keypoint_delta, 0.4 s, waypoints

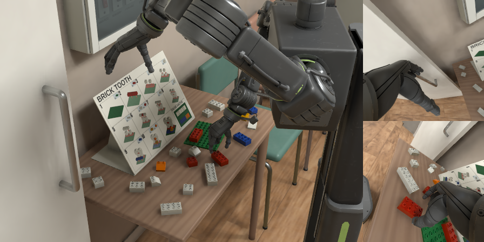R 135 1008 1359, 0 100 1, -89 0 -46, 33, tips 12 8 104, 13 70 105, 6 36 62, -8 34 55, -18 33 50. L -123 540 1057, 0 100 0, 100 0 -10, 81, tips 13 10 103, 18 -89 104, 3 -90 105, -11 -90 102, -24 -88 86. Base. Camera 1058, 0 55 84, 100 0 0

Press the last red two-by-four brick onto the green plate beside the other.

R504511495503500503496500495t500500500i500500500m500500500r500500500l500500499 L500500500499501501499500501 B500500500
